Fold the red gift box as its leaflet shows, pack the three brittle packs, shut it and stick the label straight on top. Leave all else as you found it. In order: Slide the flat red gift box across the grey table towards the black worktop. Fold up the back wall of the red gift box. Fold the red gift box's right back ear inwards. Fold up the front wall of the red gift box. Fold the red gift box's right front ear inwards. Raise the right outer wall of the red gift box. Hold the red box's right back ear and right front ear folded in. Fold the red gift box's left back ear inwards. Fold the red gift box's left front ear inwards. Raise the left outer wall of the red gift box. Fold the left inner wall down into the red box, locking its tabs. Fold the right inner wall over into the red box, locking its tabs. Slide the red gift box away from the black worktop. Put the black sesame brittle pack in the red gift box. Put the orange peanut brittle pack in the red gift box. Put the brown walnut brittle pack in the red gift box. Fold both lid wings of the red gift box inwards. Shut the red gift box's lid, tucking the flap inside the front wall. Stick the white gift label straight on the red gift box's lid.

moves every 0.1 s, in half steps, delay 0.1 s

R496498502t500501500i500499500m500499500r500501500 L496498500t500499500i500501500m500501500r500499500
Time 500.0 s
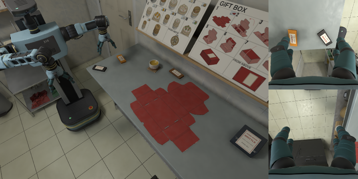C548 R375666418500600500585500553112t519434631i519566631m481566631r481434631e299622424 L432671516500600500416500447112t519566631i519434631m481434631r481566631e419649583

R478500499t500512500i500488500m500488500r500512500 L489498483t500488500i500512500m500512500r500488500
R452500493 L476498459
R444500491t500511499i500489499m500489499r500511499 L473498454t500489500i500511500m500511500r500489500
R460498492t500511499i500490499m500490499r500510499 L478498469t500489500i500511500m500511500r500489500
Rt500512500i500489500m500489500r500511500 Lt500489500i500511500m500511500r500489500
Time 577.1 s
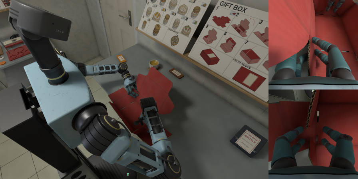C548 R503712368500600500443500582046t518469631i519531631m481530631r481469631e514653292 L487712429545553428418491443000t519502630i519489631m481495630r481509630e395660441

L485510485511502485500
hold
hold
hold
R500498494t500505500i500495500m500495500r500505500
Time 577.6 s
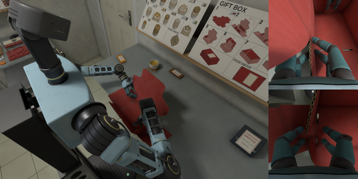C548 R502713367500600500443500582046t518469631i519531631m481530631r481469631e514653292 L485712427551552432418505443000t519502630i519489631m481495630r481508630e389661440

R501500490
Rt500505500i500495500m500495500r500505500
Rt500505500i500495500m500495500r500505500
Rt500505500i500495500m500495500r500505500
Rt500505500i500495500m500495500r500505500
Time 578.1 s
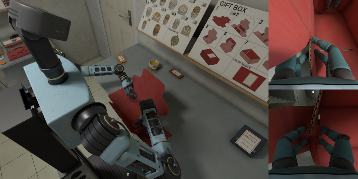C548 R503713366500600500443500582032t518476631i519524631m481524631r481475631e514653291 L485712427551552432418505443000t519502630i519489631m481495630r481508630e389661440

Rt500505500i500495500m500495500r500505500
Rt500505500i500495500m500495500r500505500
Rt500505500i500495500m500495500r500505500
Rt500505500i500495500m500495500r500505500
Rt500505500i500495500m500495500r500505500
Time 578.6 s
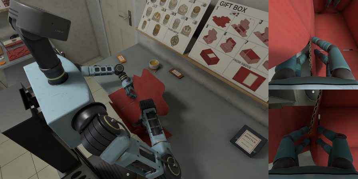C548 R503713366500600500443500582017t518484631i519517631m481517631r481483631e514653291 L485712427551552432418505443000t519502630i519489631m481495630r481508630e389661440

Rt500505500i500495500m500495500r500505500
Rt500505500i500495500m500495500r500505500
Rt500505500i500495500m500495500r500505500
Rt500505500i500495500m500495500r500505500
Rt500505500i500495500m500495500r500505500
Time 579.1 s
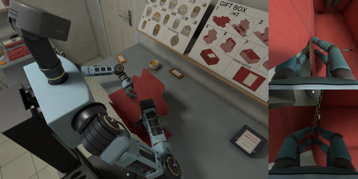C548 R503713366500600500443500582003t518492631i519510631m481509631r481489631e514653291 L485712427551552432418505443000t519502630i519489631m481494630r481508630e389661440

Rt500500499i500500499m500495500r500506500
Rt500504498i500494497m500495498r500506497
Rt500508496i500487494m500489494r500511494
Rt500511495i500483492m500484491r500516491
R500500500t500509496i500486494m500487493r500514493
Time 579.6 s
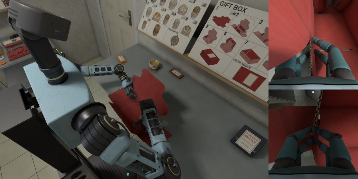C548 R503713366500600500443500582000t519494631i519508631m481507631r481492631e514653291 L485712427551552432418505443000t519502630i519489631m481494630r481508630e389661440

R496500506t500507497i500489495m500490495r500510495
R493502514t500505497i500492496m500493496r500508496
R489506519t500504498i500493497m500494497r500507497
R489508521t500504499i500494498m500495498r500506498
R489508523i500495499m500496499r500505498
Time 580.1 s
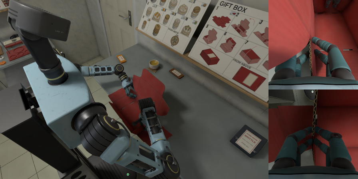C548 R501713369500600500443500582000t518493630i519508630m481507630r481492631e513654293 L485712427551552432418505443000t519502630i519489631m481494630r481508630e389661440

R489510521t500503499i500496499m500497499
R491514518r500504498
R493518514
R498520508i500496498r500503499
R498522504t501502499
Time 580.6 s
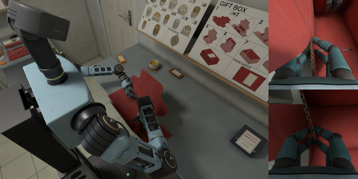C548 R499715373500600500443500582000t518493631i519509631m481507631r481492631e512656298 L485712427551552431418505443000t519503630i519490631m481494630r481508630e389661440

R500524500
R498526498m500497499
R498526496
R498526496t500502500
hold
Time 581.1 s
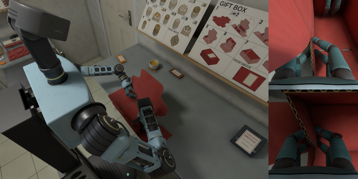C548 R499719374500600500443500582000t518493631i519509631m481507631r481491631e511657299 L485712427551552431418505443000t519503630i519490631m481494630r481508630e389661440

R498518496
hold
hold
hold
L502500500500500500500
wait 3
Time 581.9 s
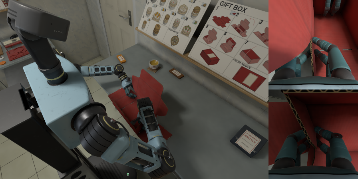C548 R499719374500600500443500582000t518493631i519509631m481507631r481491631e511657299 L485712427551552431418506443000t519503630i519490631m481494630r481508630e389661440

L500500500500500500500
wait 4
Rt500505498i500491497m500493497r500508497 Lt500492496i500512495m500511495r500489495
Rt500508497i500487495m500488495r500512495 Lt499500500i500501500m500501500r500501500
Rt500508496m500488494r500513494 Lt500502500i500498500m500498500r500502500
Ri500487494 Lt500504500i500496500m500496500r500504500
Lt500511500i500492500m500491500r500508500
R498518496500500500500 Lt500511499m500490500r500508500
Lt500507500i500498500m500494501r500503501
hold
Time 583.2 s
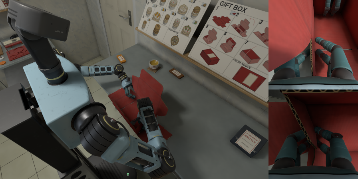C548 R499719374500600500443500582000t518494630i519509630m481506630r481492630e511657299 L485712427551552431418506443015t519514631i519483632m481486630r481516631e389661440

L491502512500500502500r500499500
L472506534500500504500
L454506559
L446502573
L445496579
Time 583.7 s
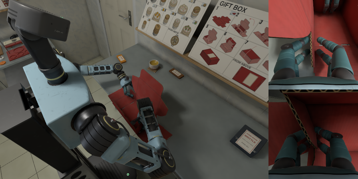C548 R499719374500600500443500582000t518494630i519509630m481506630r481492630e511657298 L481712432550553431418504443017t519516631i519483631m481484631r481516631e387660441

L445494577
L456494564
L474496537
hold
hold
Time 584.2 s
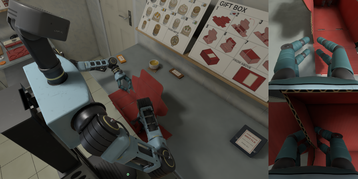C548 R499719374500600500443500582000t518494630i519509630m481506630r481492630e511657298 L471712447550553431418504443017t519516631i519483631m481484631r481516631e384656445

hold
hold
hold
L502500498
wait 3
L508502504517514487500t500495500i500506500m500506500r500496500
L514502509531530476500
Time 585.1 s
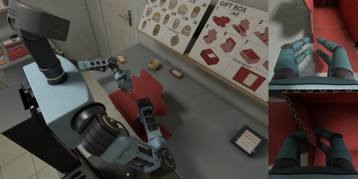C548 R499719374500600500443500582000t518494630i519509630m481506630r481492630e511657298 L470712448550553431417505444017t519516631i519484631m481484631r481516631e384656445

L517502511542540466500t500495500r500496500
L517500511544544464500t500498499i500505498m500505498r500496499
L517500511546544465500t500494498i500510496m500509496r500491497
L515502511546546465500t500500501i500500501m500499500r500499500
L516502507544546462500t500501501i500497501m500497501r500501501
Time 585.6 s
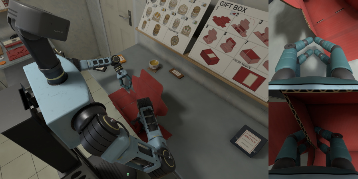C548 R499719374500600500443500582000t518494630i519509630m481506630r481492630e511657298 L474712450544562435411539477000t519508630i519494629m481493629r481508630e388656446

L516504503542546462500
L516506499540548462500
L516508495538550464500
L514510493538550464500
L514510493538550464500
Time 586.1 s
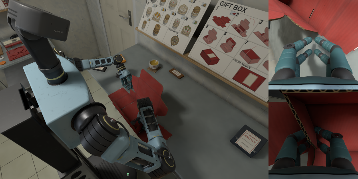C548 R499719374500600500443500582000t518494630i519509630m481506630r481492630e511657298 L477714451540570440426563524005t519511631i519489631m481490631r481510631e391655447

L514510493538550462500
L519510489534548466500
L528508470523534475500e512502499
L533506450513518489500
L516504439
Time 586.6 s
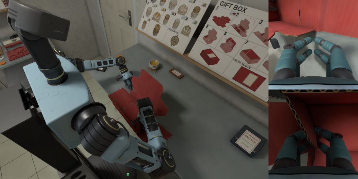C548 R499719374500600500443500582000t518494630i519509630m481506630r481492630e511657298 L481716447538574444457567560005t519511631i519489631m481490631r481510631e394656446

L487502439
L463502440
L453500441
L456502435
L466500430
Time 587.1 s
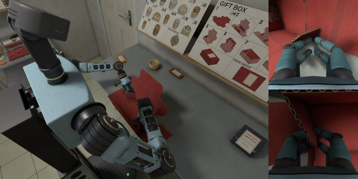C548 R499719374500600500443500582000t518494630i519509630m481506630r481492630e511657298 L477717435538575446457566561005t519511631i519490631m481490631r481510631e386657444

L480500427
L494500424i500499501
L512500425
L528500430
L539500444
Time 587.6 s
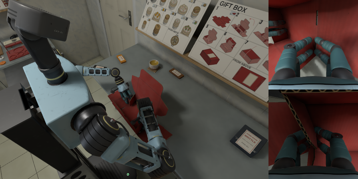C548 R499719374500600500443500582000t518494630i519509630m481506630r481492630e511657299 L475717419538575445457567561005t519511631i519489631m481492630r481510631e380658442

L546498463m500497502
L541498484m500496502
L530500500
L506500506m500497501
L485500509
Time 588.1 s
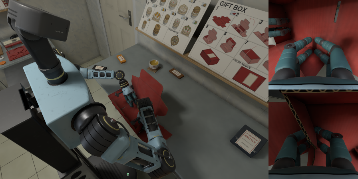C548 R499719374500600500443500582000t518494630i519509630m481506630r481492630e511657299 L483717413538575445457567561005t519511631i519489631m481490631r481510631e387661439

L473500518
L470500530
L472498536
L474494539
L474492537m500501500
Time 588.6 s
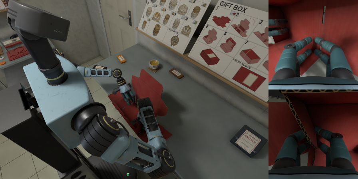C548 R499719374500600500443500582000t518494630i519509630m481506630r481492630e511657298 L477716419538574445457567561005t519511631i519489631m481488632r481510631e383659441

L476490535
L485494523
L493496512
Lm500501499
hold
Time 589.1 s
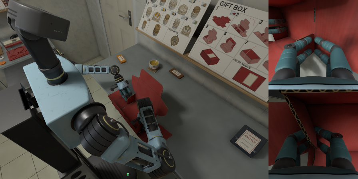C548 R499719374500600500443500582000t518494630i519509630m481506630r481492630e511657298 L473715424538574445457567561005t519511631i519489631m481489632r481510631e379657443

hold
L465492524
L427484544
L393482546
L382488523
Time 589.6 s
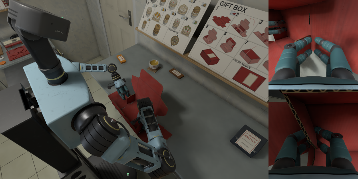C548 R499719374500600500443500582000t518494630i519509630m481506630r481492630e511657299 L466713429538575445457567561005t519511631i519489631m481490631r481510631e375654444

L383498487
L386508455
L390514436
L400516430
L444516429
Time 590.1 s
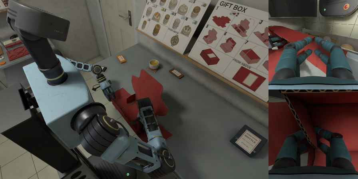C548 R499719374500600500443500582000t518494630i519509630m481506630r481492630e511657299 L441714424538575446457566561005t519511631i519489631m481490631r481510631e355637446

L496514432
L539512452
L561506478
L568504504
L573502518
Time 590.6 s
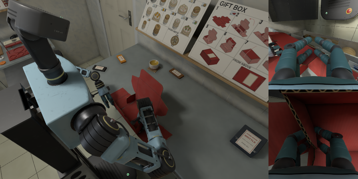C548 R499719374500600500443500582000t518494630i519509630m481506630r481492630e511657299 L442716413538574445457567561005t519511631i519489631m481490631r481510631e353639444

L577500520
L580500511m500500501
L578498497m500499501
L575500480
L568500464m500498501
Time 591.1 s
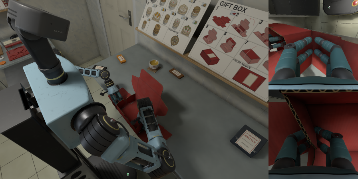C548 R499719374500600500443500582000t518494630i519509630m481506630r481492630e511657299 L459717415538574445457567561005t519511631i519489631m481491631r481510631e365651441

L559500449
L541498442m500499500
L521498443i500497501
L503498454i500496501
L490500469
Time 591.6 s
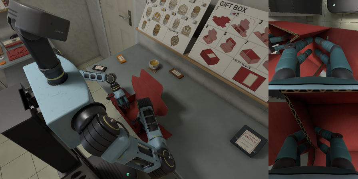C548 R499719374500600500443500582000t518494630i519509630m481506630r481492630e511657299 L469716405538575445457567561003t519511631i519491631m481489631r481510631e374659438

L490500495
L495500518i500497501
L492500532
L484500537
L478498539
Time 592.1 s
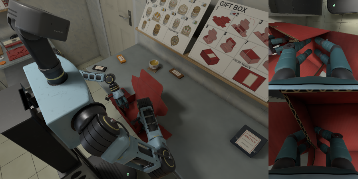C548 R499719374500600500443500582000t518494630i519509630m481506630r481492630e511657299 L467716406538575445457567561007t519511631i519487632m481489631r481510631e372658438

L474494537i500501500
L474492537
L476490535
L485494525
Li500501499
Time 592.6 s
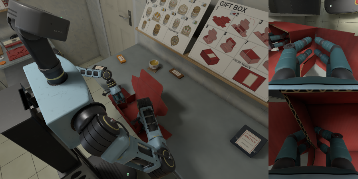C548 R499719374500600500443500582000t518494630i519509630m481506630r481492630e511657298 L461715415538575445457567561006t519511631i519488632m481489631r481510631e368653441

hold
hold
L478478531517500511500t500506500i500494500m500494500r500506500
L455458557535500520500t500518500i500482500m500482500r500518500
L435456558553496525500t500524500i500476500m500476500r500524500
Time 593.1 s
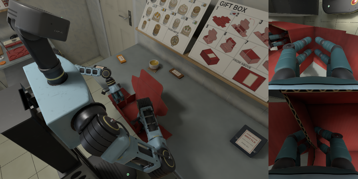C548 R499719374500600500443500582000t518494630i519509630m481506630r481492630e511657299 L459713418536578449455562564012t519514631i519486631m481486631r481513631e366651443

L426470534563494522500
L424490504569492514500
L425504482570490506500
L433518474567486492500
L439526474563484478500
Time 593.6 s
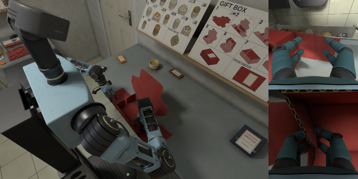C548 R499719374500600500443500582000t518494630i519509630m481506630r481492630e511657299 L442710424527596493446521581055t519536631i519465631m481465631r481535631e358637448

L451534481558484461500
L459538484551484451500
L465542488547484445500
L467546488543486442500
L473552486545488443500
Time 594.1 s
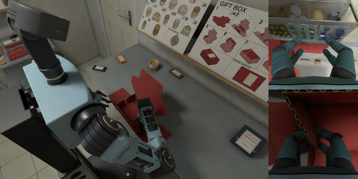C548 R499719374500600500443500582000t518494630i519509630m481506630r481492630e511657299 L433718422552578535438506579055t519536631i519464631m481464631r481535631e347638437

L481560485547488445500
L501574482551488451500
L519580481552488459500
L525560481538492474500
L519530487519496487500
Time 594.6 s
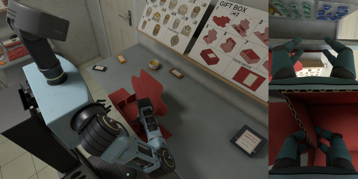C548 R499719374500600500443500582000t518494630i519509630m481506630r481492630e511657299 L432731421569536562433501574055t519536631i519464631m481464631r481535631e346654413

hold
L502502498
hold
L502500500
L516502509
L531502520
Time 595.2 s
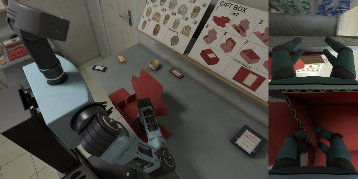C548 R499719374500600500443500582000t518494630i519509630m481506630r481492630e511657299 L434733420570531565432500573055t519536631i519464631m481464631r481535631e351659408

L537494524498500502500
L531480524
L519460517498502504500
L507446510496506506500
L508436504494518508500
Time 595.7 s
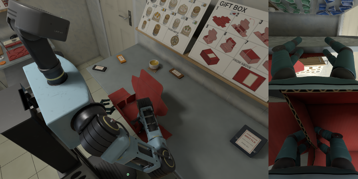C548 R499719374500600500443500582000t518494630i519509630m481506630r481492630e511657299 L439730424570532564432500574055t519536631i519464631m481464631r481535631e351659410

L514432501494530508500
L522438495496540506500m500501500
L527444488496544506500
L533454480496544506500
L538460474496544506500
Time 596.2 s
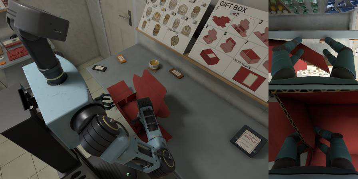C548 R499719374500600501443500582000t518494630i519508629m481505629r481491630e511657298 L442717423580539546450500586055t519536631i519464631m481466631r481535631e345648423

L542466468498542506500m500498500
L542470464498538506500m500496500
L530480472
L515490487m500495500
L492506508500492498500
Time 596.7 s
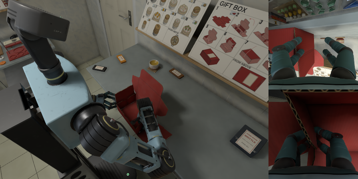C548 R499719374500600500443500582000t518494630i519509630m481506630r481492630e511657298 L450710417587544521476500597055t519536631i519464631m481467631r481535631e346642432

L477514523502480494500m500494500
L468522528502474494500
L470526528502474496500m500496500
L477526525500478498500
L479526519500482500500
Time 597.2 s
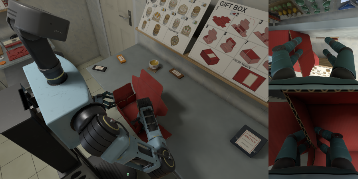C548 R499719374500600500443500582000t518494630i519509630m481506630r481492630e511657299 L446713421586541531466500594055t519536631i519464631m481463631r481535631e345643430

L475524511500486502500m500499500
L468522502500488506500
L457514487498492508500m500500501
L447506475495496512500m500501500
L437488482m500502500
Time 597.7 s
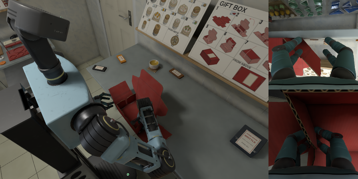C548 R499719374500600500443500582000t518494630i519509630m481506630r481492630e511657299 L439718423581543540456500590055t519536631i519464631m481462631r481535631e344644427

L434474496
L452476505m500502500
hold
hold
hold
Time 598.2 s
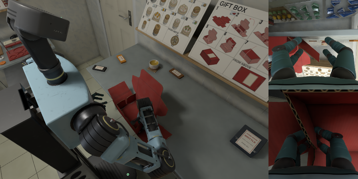C548 R499719374500600500443500582000t518494630i519509630m481506630r481492630e511657299 L428714421579547539456500590055t519536631i519464631m481464631r481535631e341635432

hold
Lt500501501i500498501m500499501r500502501
Lt500509502i500491502m500491502r500509502
Lt500517502i500480502m500480502r500520502
Lt500523500i500477500m500474500r500524500
Lt500521498i500478498m500478498r500522498
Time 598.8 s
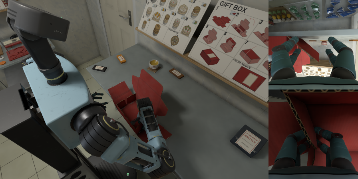C548 R499719374500600500443500582000t518494630i519509630m481506630r481492630e511657299 L428714421579547539455500590081t519549633i519452633m481452634r481548633e341635432

hold
hold
hold
hold
L496502506489494521500t500489500i500512500m500511500r500488500
L491504510479488543500r500488500e510474535
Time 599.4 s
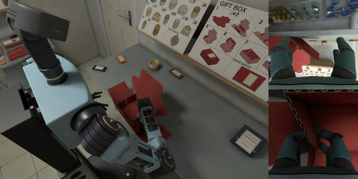C548 R499719374500600500443500582000t518494630i519509630m481506630r481492630e511657299 L428714421579547539455500590112t519566631i519434631m481434631r481565631e341635432

L489504511473484559500t500490500i500511500m500511500r500489500
L491506512470484562500t500490499i500510499m500510499r500490499
L491506516468484564500t500490500i500511499m500510500r500489499
L491504523466486562500t500489494i500511494m500510496r500489494
L488498539464488562500t500488487i500513487m500511489r500487487
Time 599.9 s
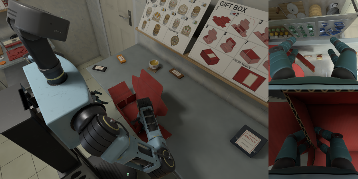C548 R499719374500600500443500582000t518494630i519509630m481506630r481492630e511657299 L425716424551579535446497584080t519548631i519452631m481451631r481548631e344630440

L487494559462492560500t500484483i500516483m500515484r500484483
L487488581461496556500t500487486i500513485m500515484r500487485
L490484598459498550500t500499498i500499499m500503498r500501499
L506482605460498538500t500498499i500504498m500505498r500496498
L528482602463498524500t500500499i500501499m500500499r500499499
